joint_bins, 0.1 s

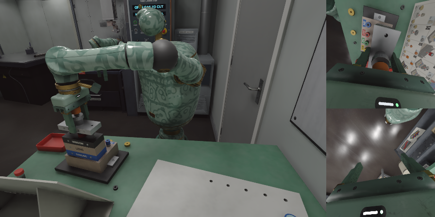R joints 37 102 -7 138 152 -117 85, 294 -362 186, 0 0 -100, 0 100 0, 110. L joints 127 27 -117 73 -95 103 132, 580 199 193, 0 -1 -100, 82 58 -1, 55. Torso joints 288. Base. Camera 659 780 497, -54 -72 -44, -79 61 -2

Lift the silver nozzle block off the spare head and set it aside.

128 128 128 128 128 128 128 255 133 134 128 138 128 129 121 105 128 128 128 128
